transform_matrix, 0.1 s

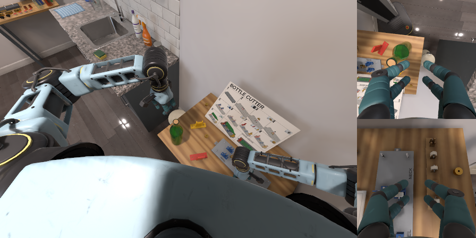R 189 -327 85, -30 -42 -85, -82 58 0, 31, tips 19 -23 131, 19 24 131, -19 23 131, -19 -23 131. L 377 137 354, 1 1 -100, 51 86 1, 26, tips 18 21 131, 19 -21 131, -19 -21 131, -19 20 131. Base. Camera 114 13 803, 44 10 -89, 22 -98 0
right matrix: -0.496 -0.816 -0.298 0.189 -0.696 0.578 -0.425 -0.327 0.519 -0.003 -0.855 0.085; gripper: 0.031; thumb: 0.019 -0.023 0.131; index: 0.019 0.024 0.131; middle: -0.019 0.023 0.131; ring: -0.019 -0.023 0.131
left matrix: -0.863 0.505 0.007 0.377 0.505 0.863 0.006 0.137 -0.003 0.008 -1.000 0.354; gripper: 0.026; thumb: 0.018 0.021 0.131; index: 0.019 -0.021 0.131; middle: -0.019 -0.021 0.131; ring: -0.019 0.020 0.131
base: 0.000 0.000 0.000

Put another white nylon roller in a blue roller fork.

right matrix: -0.502 -0.808 -0.308 0.157 -0.690 0.589 -0.421 -0.291 0.522 0.001 -0.853 0.073; middle: -0.019 0.024 0.131
left matrix: -0.863 0.505 0.007 0.378 0.505 0.863 0.005 0.138 -0.004 0.008 -1.000 0.354; thumb: 0.018 0.021 0.132; middle: -0.019 -0.022 0.131; ring: -0.019 0.021 0.131
